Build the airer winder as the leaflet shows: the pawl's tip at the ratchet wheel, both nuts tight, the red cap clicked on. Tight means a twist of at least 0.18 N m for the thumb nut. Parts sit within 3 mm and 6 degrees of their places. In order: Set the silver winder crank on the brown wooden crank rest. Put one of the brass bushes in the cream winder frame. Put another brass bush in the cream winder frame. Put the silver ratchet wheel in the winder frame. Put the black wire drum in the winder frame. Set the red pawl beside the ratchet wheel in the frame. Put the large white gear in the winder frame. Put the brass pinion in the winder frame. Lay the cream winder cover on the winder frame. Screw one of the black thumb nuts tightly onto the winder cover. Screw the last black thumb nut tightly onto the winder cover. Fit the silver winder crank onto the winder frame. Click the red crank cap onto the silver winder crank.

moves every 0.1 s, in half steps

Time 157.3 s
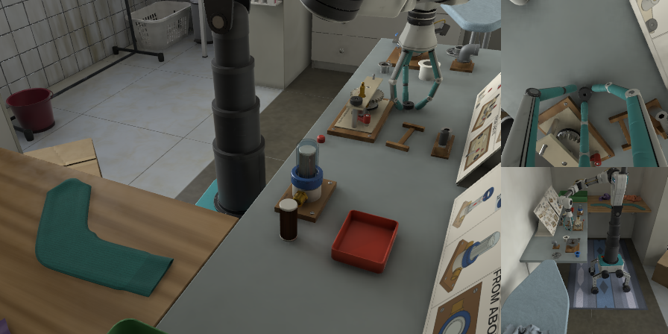C534 R589635513500600501498501400034t500477700i520511700m479512699e530545448

Rt500505500i495497500m504498500
Rt500505500i495497500m504498500
Rt500505500i495497500m504498500
Rt500501500i499500500m499500500
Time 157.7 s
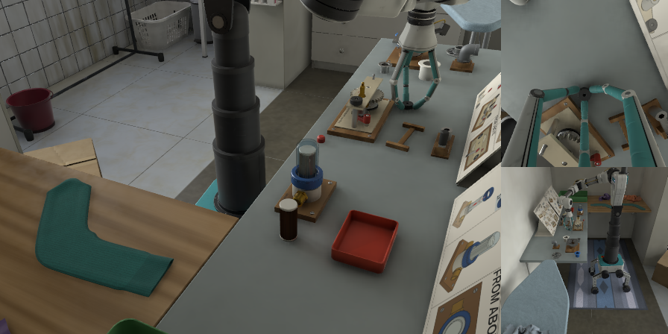C534 R589635513500600501498501400024t500482700i515509700m483510700e530545448

Rt500505498i493496497m506496498
Rt500510496i486492494m513492495
Rt500514495i482489493m519490493
hold
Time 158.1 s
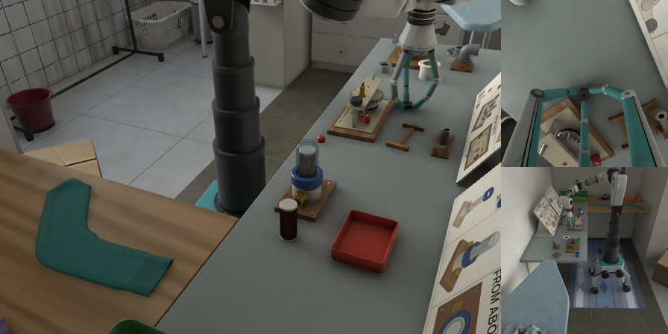C534 R589635513500600501498501400021t500484699i513508699m483510699e530545448

R499490502i484490494m518489493
R499480502i484491494
R499464502
R498452504500498500500
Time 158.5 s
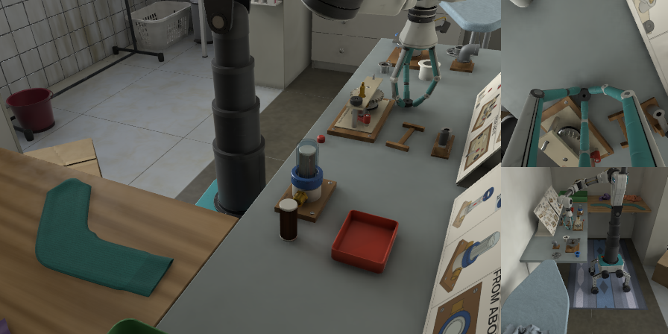C534 R589632513500600501498501400021t500484699i513508699m483510699e530544448

R497440503500492500500
R492434503500484500500
R489438504500472500500
R486450507500460500500
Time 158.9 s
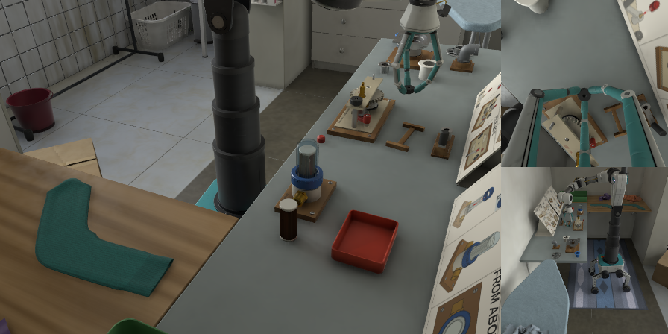C534 R589623513501600501506501400021t500484699i513508699m483510699e530539446

R479464508499444502500
R476472509497432501500
R472474510498418499500
R467474512500406500500
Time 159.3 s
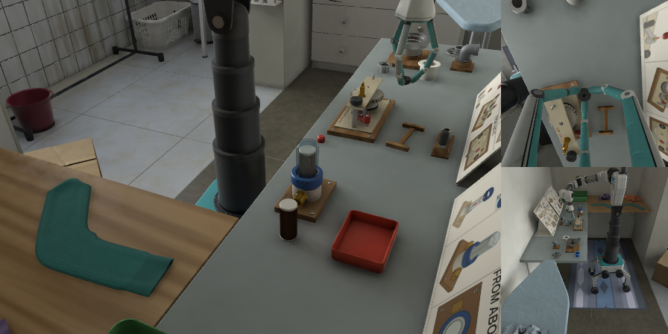C534 R585618514500600500540500408021t500484699i513508699m483510699e530536444

R462470512500392500500
R459470513499382502500
R459468513500376500500
R457468514500376500500
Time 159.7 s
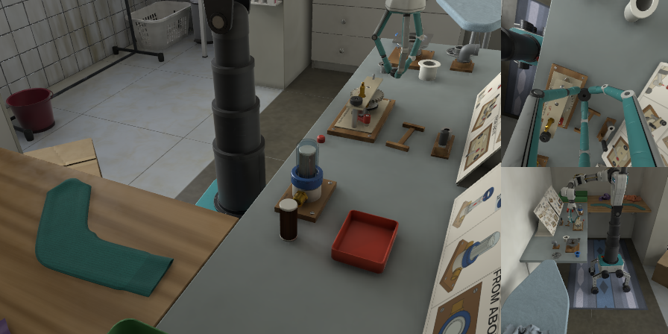C534 R579613515500600500586500449021t500484699i513508699m483510699e530532442

R457468514500378500500
R459468513500382500500i484492494m518488493
R462472512499392502500
R467474512499402502500
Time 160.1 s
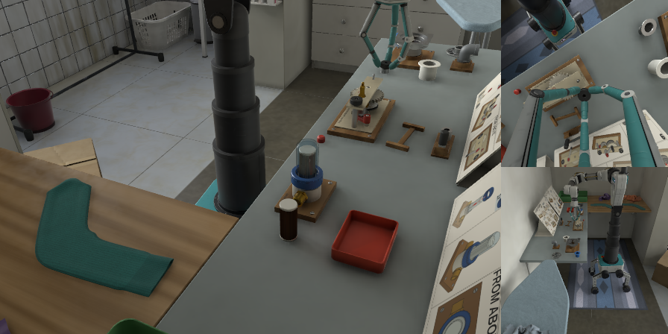C534 R573608517500600501599500513021t500484699i513508699m483510699e529527440

R472480510499418502500
R474486509500430500500
R480500506500444500500
R484510506500456500500
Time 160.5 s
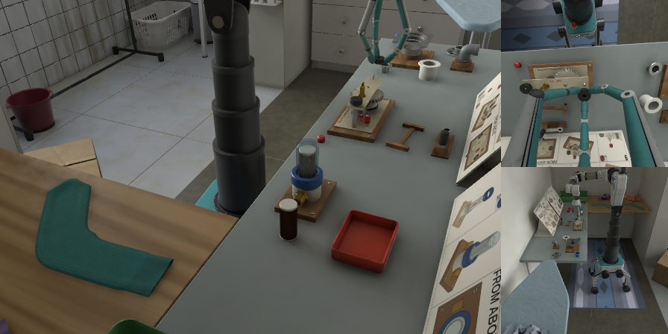C534 R569606518500600501585500553021t500484699i513508699m483510699e528525440

R491520505500472500500
R494522504
R497516503498494499500
hold
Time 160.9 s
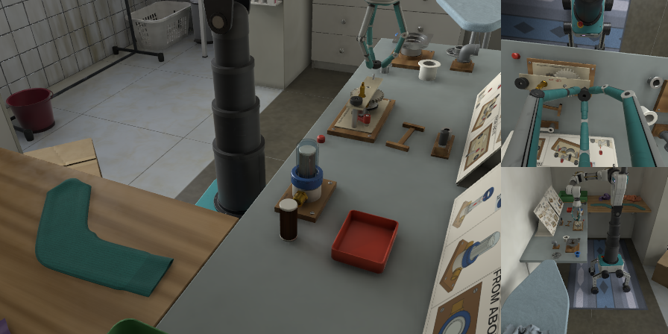C534 R568609518500600501578500563021t500484699i513508699m483510699e528527440

hold
hold
hold
R498506506
R499514508
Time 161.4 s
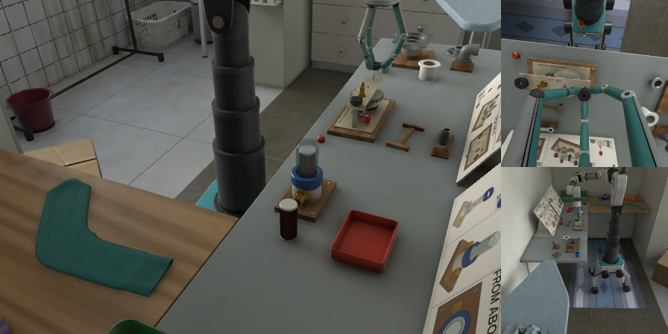C534 R567610518500600500577500563021t500484699i513508699m483510699e528527440

R499518508
R499518506
R498514504
R498514504
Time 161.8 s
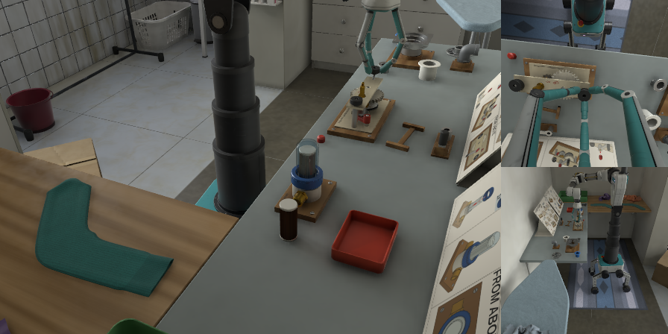C534 R567613519500600500577500563021t500484699i513508699m483510699e529529441

R498514504t499511497m518489493
R498514504
hold
Rt499512496i486492494m519489492
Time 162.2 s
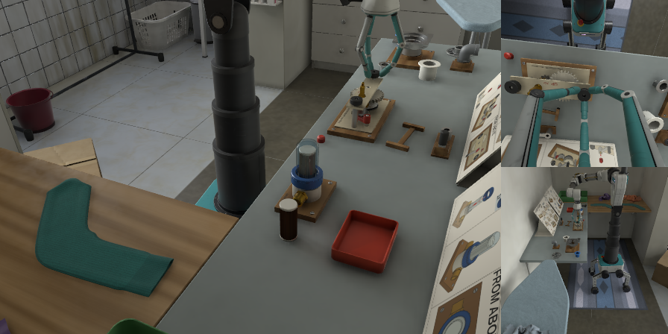C534 R567616519500600500577500563021t500483699i513508699m483509699e529530441

hold
hold
R498500504500520500500
R498500504500544500500
R500500504500582500500e496506498
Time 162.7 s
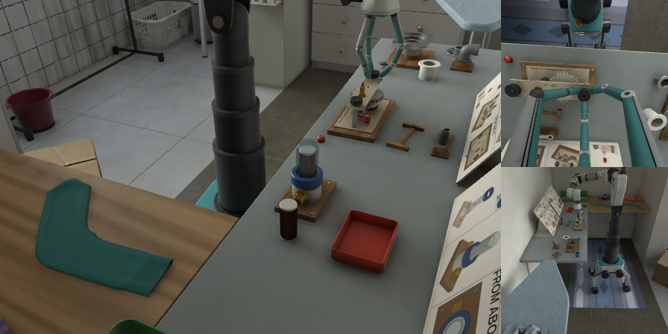C534 R567616519500600500583500556021t500484699i513507699m483510699e528530441

R500500504500614500500
R500500504500634500500
R500500504500644500500t499512496i486494495
R501500503500646500500
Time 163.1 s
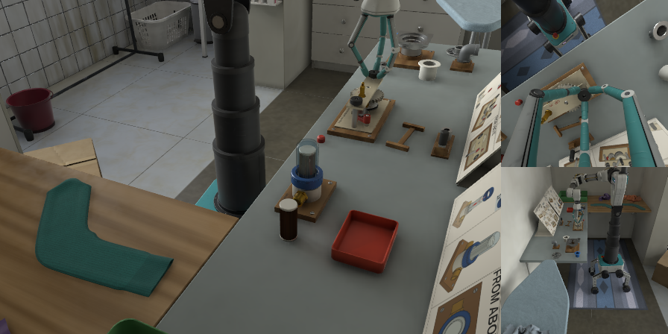C534 R568616519500600500600500493021t500484699i513508699m484510699e528532441

R501500503500648500500
R501500503500648500500t499511497m517488493
R502500501500648500500
R502500501500646500500
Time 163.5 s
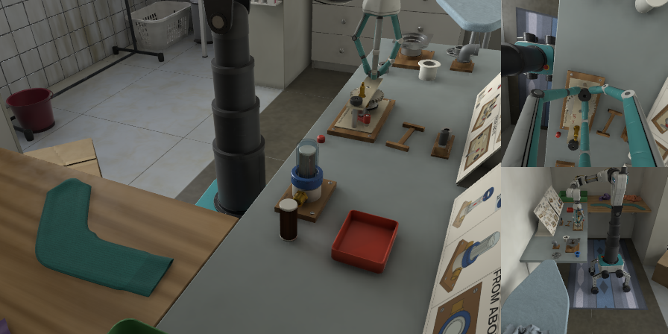C534 R568616519500600500563500422021t500484699i514508699m484511699e527537441

R500500500500646500500
R500500500500648500500
R500500500500648500500
R498500499498648499500
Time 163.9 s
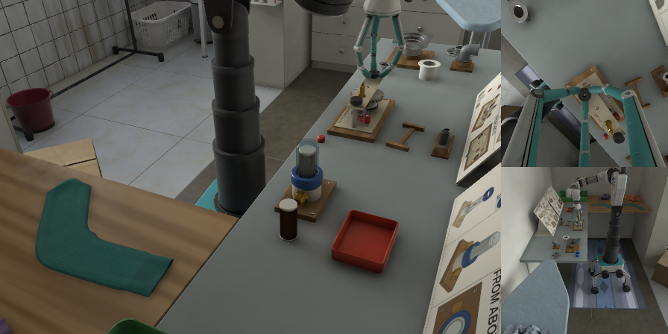C534 R568616519500600501486501401021t500484699i514508699m484511698e525541442

R497500501498648499500
R497500501499648502500t499511497m517487493
R497500501500646500500
R496500500500646500500
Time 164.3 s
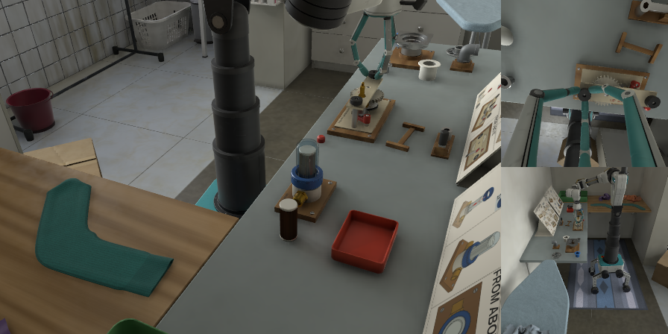C534 R568616519500600501418500443021t500484699i514508699m484510698e523547442

R495500502498646499500t499512497i485495496m517486493
R495500502499648502500
R497500503499648502500
R497500503499648502500
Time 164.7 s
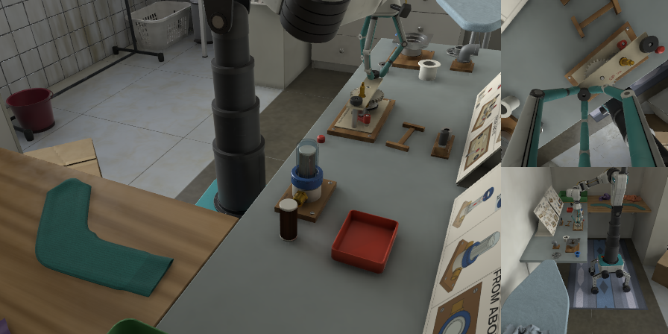C534 R568616518500600501402500521021t500483699i514508699m484509698e521552444

R496500505500648500500
R496500505500646500500e490516502
R496500505500646500500
R498500506499646502500e494514504
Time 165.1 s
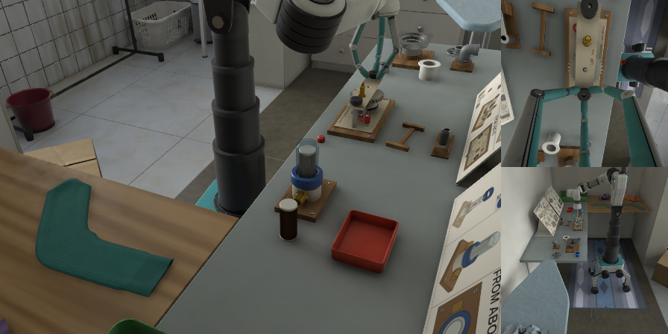C534 R567616519500600501449500586021t500483699i513508699m484509698e519557445

R498500506499644502500
R498500506499622502500
R498500504500596500500
R498500504500558500500t499513496m517488493
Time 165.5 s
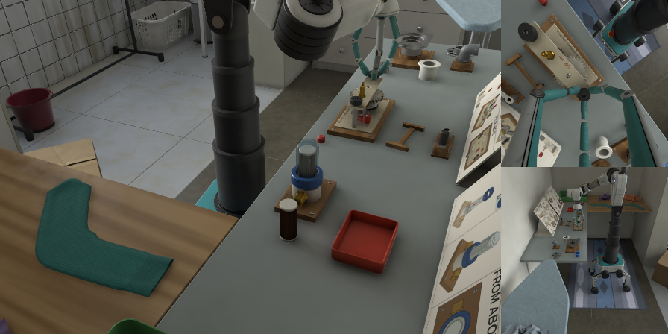C534 R567616519500600500518500598021t500483699i513508699m483509698e518561447

hold
hold
hold
hold
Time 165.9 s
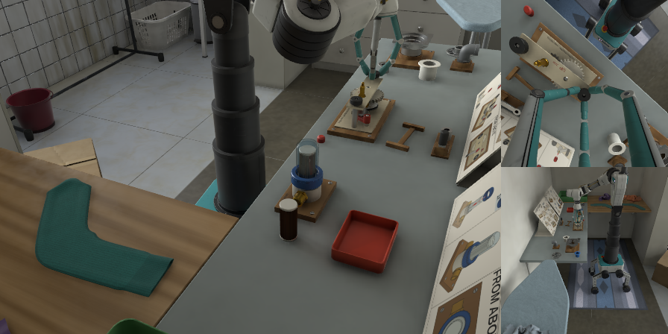C534 R567616519500600501530500595021t500484699i513508699m483509698e518562447

R501498503t499509497i490496497m513491495
R502496501498496499500t500503499i497499499m505497499
R504494502498480499500t500499500i501500500m499500500
R504494502500456500500t500499500i501501500m499501500
R503494503500420500500t500498500i501501500m498501500
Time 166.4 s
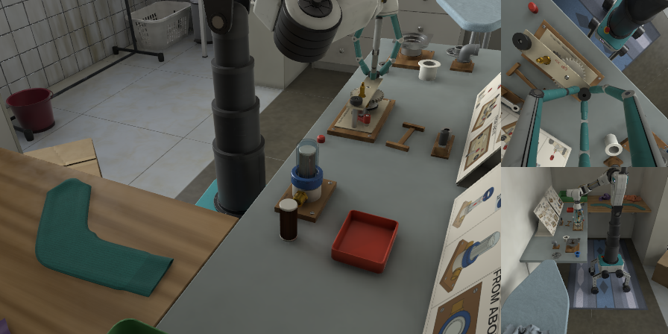C534 R568616519500600500522500598025t500482699i515509700m482510699e519561447

R501496503500388500500t500498500i501501500m498501500
R499498502500366500500t500495500i505502499m495503500
R499498502500358500500t500495500i506502499m497502500
R499498502500356500500i504502500
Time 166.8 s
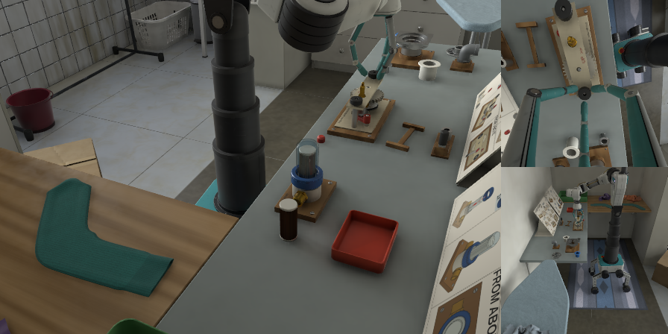C534 R568615519500600500456500590035t500477699i520512699m478512699e521555445

R498498504500354500500m501500501
R498498504500354500500
R498498504500354500500
R500498504500354500500
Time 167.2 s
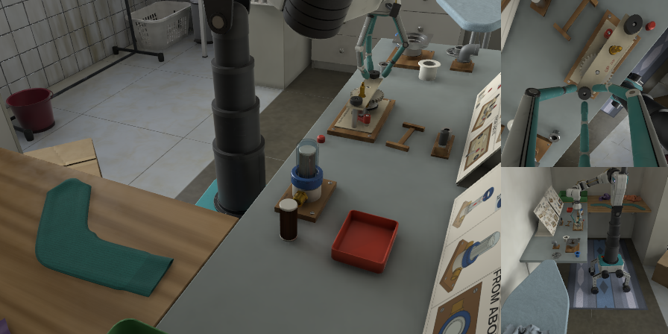C534 R568615519500600500405500530036t500475699i521513699m479512700e523549443

R498498504502354501500
R498498504502354501500
R499498502500354500500
R498498504500354500500
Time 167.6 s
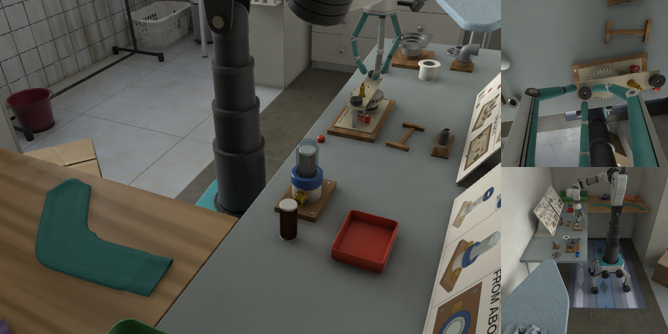C534 R568615519500600500413500451036t500475699i521513699m479512700e524544442

R498498504500354500500
R497498503500354500500
R497498503502354501500
R497498501502354501500
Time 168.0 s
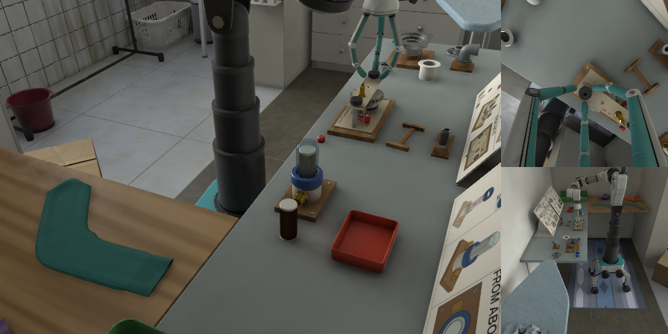C534 R568615519500600500476500403036t500475699i521513699m479512700e526539442

R499498502502354501500
R499498502500354500500
R498498504501354498500
R497498503501354498500
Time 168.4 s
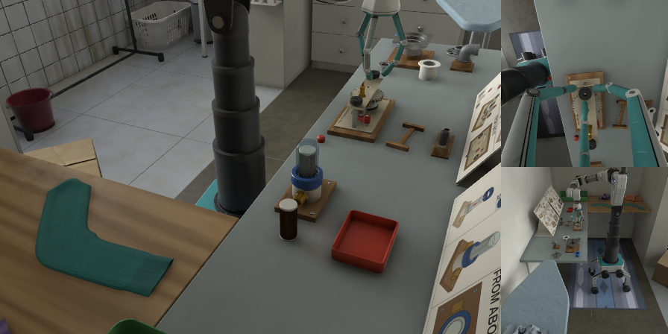C534 R568615519500600500554500416036t500475699i521513699m479512700e527535441

R497498501500358500500
R497498501500378500500
R499500502500406500500
R499500502500442500500
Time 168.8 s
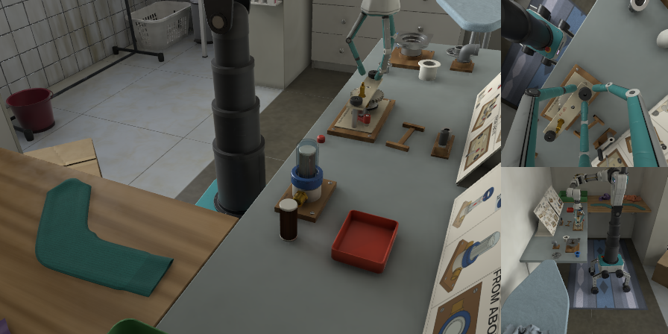C534 R567615519500600500596500471036t500475699i521513699m479512700e528532441

R499500502
hold
hold
hold
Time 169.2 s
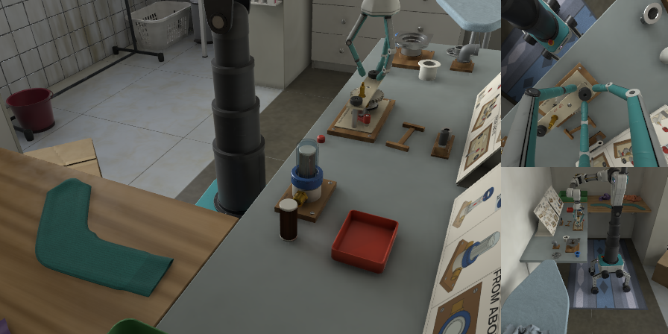C534 R568616519500600500599500484036t500475699i521513699m479512700e528532441

Rt500503500i498498500m503498500
Rt500505500i496497500m505497500
Ri496497500
R499500502500504500500t500505500i496497500m504498500
R498500504500520500500t500504499i495497498m506496498
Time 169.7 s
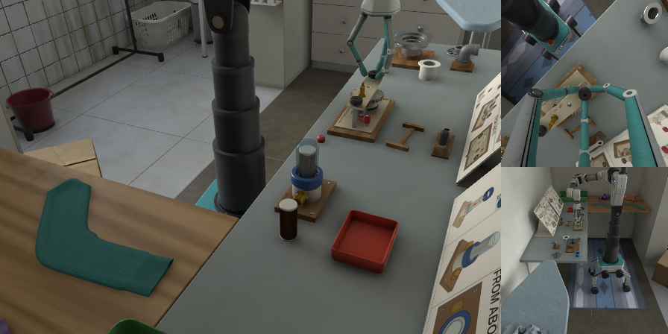C534 R568616519500600500599500483026t500481699i517510699m483510700e528532441

R498500504500544500500t500511496i485492494m516491494
R498498504500580500500t500511496i484491494m517490493e494508498
R498498504500612500500t500509497i487493495m515491494
R498498504500632500500i486493495m515490494
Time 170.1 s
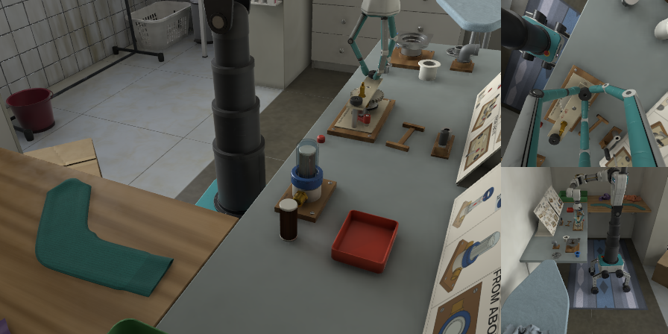C534 R568616519500600500586500449021t500484698i516508699m485510699e527533441

R498498504500642500500t500510497i484493495m515489494
R498498504500646500500m516489494
R498498504500646500500
R498498504500646500500t500512496i481491493m518487493
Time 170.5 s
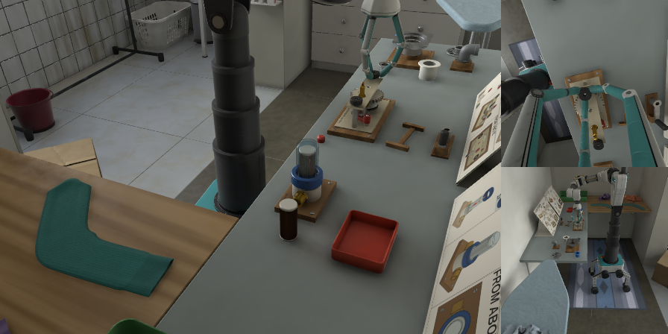C534 R568616519500600500524500403021t500484698i516508699m486509699e526537441

R498498504499646502500t500509497i484493494m515489494
R498498504499646502500t500511496i482492493m517488493
R498498504497646501500t500513495i479491492m518487492
R499498502498646499500t500515495i477490491m520485491
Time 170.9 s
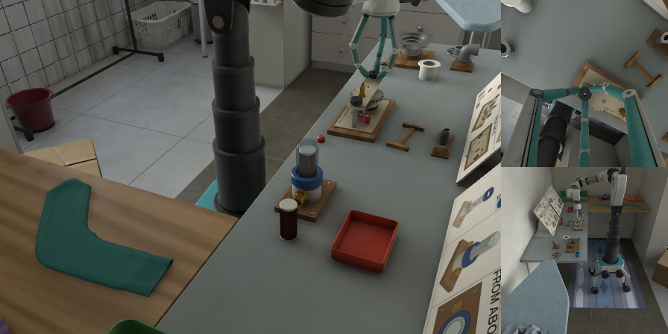C534 R568616519499600500446500416021t500484698i516508699m486509699e525542442

R498498504498646499500t500516494i475489490m522485490
R499498502500646500500t500518494i474488489m524484489
R499498502500646500500
R499498502500646500500i474488489
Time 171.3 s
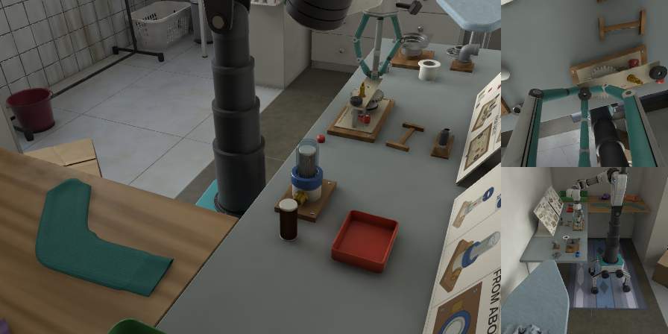C534 R568616519500600500402500482020t500484698i515508698m486508699e523547443

R499498502498646499500e488528503
R497498503498646499500
R497498503498646499500t500511497i483493494m517489493
R497498503500648500500t500512496i481492493m518488492
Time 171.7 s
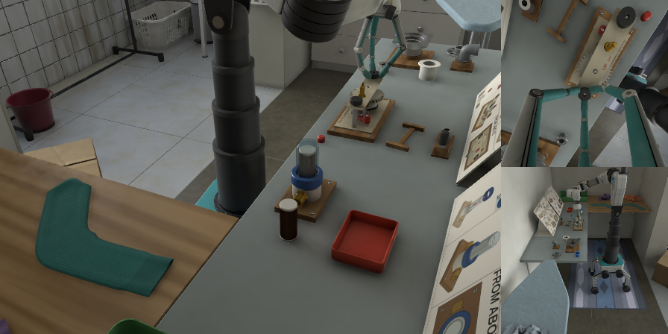C534 R568616519500600500419500559021t500484698i515508698m485508699e521552444

R497498501500648500500t500515495i479490492m521487491
R497498501500646500500t500513496i482492494m518489493
R497498501499642502500t500514496i481491493m520488492
R499498502499622502500t500512496i484493494m518490493
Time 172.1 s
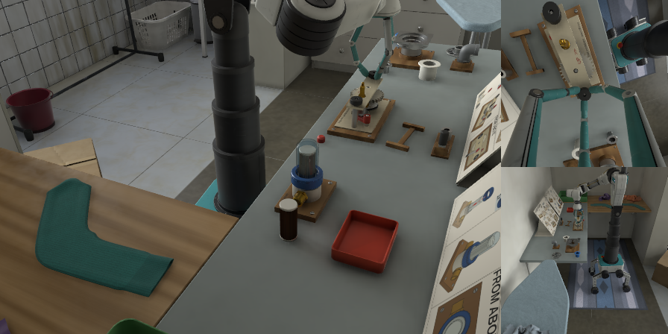C534 R568616519500600500487500599021t500484698i515508698m485508699e519559446

R499498502500594500500t500511496m517490493
R498498504498558499500i483492494m518489493
hold
hold
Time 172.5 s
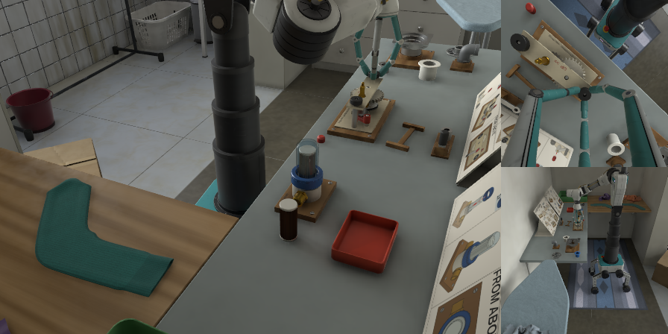C534 R568616519500600500529500596021t500484698i515508698m485508699e518562448

hold
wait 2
R497496501t500506498i491496497m510494496
R497494501500496500500t500501500i500500501m500500501
R499494502500480500500t500499500i501500500m499500500
